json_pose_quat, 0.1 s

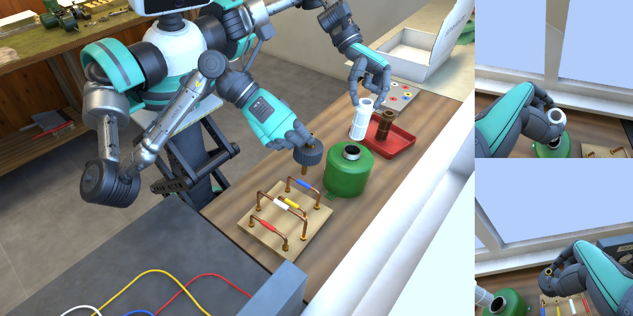R 551 -67 1147, 29 60 -74, 90 -43 1, 3, tips 15 35 124, 16 60 125, 7 45 62, -10 43 56, -22 42 51. L 570 144 1126, 30 -59 -75, -90 -44 -1, 17, tips 15 -25 124, 15 -68 126, 6 -45 63, -10 -42 56, -22 -42 51. Base. Camera 796 -479 1544, -53 49 -69, 71 70 -6
{"right": {"position": [0.551, -0.067, 1.147], "rotation": [0.188, -0.789, -0.499, -0.305], "gripper": 0.003, "thumb": [0.015, 0.035, 0.124], "index": [0.016, 0.060, 0.125], "middle": [0.007, 0.045, 0.062], "ring": [-0.010, 0.043, 0.056], "little": [-0.022, 0.042, 0.051]}, "left": {"position": [0.570, 0.144, 1.126], "rotation": [0.182, 0.794, -0.496, 0.301], "gripper": 0.017, "thumb": [0.015, -0.025, 0.124], "index": [0.015, -0.068, 0.126], "middle": [0.006, -0.045, 0.063], "ring": [-0.010, -0.042, 0.056], "little": [-0.022, -0.042, 0.051]}, "base": [0.000, 0.000, 0.000]}

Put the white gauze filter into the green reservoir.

{"right": {"position": [0.551, -0.067, 1.148], "gripper": 0.000, "thumb": [0.017, 0.050, 0.119], "index": [0.018, 0.045, 0.120], "middle": [0.007, 0.046, 0.062]}, "left": {"position": [0.570, 0.137, 1.127], "rotation": [0.187, 0.790, -0.499, 0.303], "gripper": 0.001, "thumb": [0.016, -0.040, 0.120], "index": [0.017, -0.052, 0.121], "little": [-0.021, -0.041, 0.051]}}
